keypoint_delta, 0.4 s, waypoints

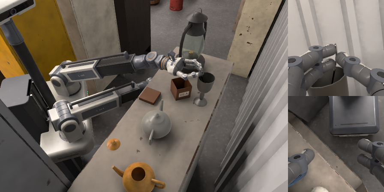R -85 1111 839, -41 88 -24, -30 12 95, 59, tips 0 -39 146, 12 37 147, -12 37 147. L 204 579 642, 74 -22 -64, -59 24 -77, 0, tips 0 8 145, 12 -8 146, -12 -7 147. Camera 2069, -3 74 67, 100 4 0

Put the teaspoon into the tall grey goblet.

R500500500501499496499501504t500500500i500500500m500500500 L500500500497501496503498503t500504500i500496501m500497500
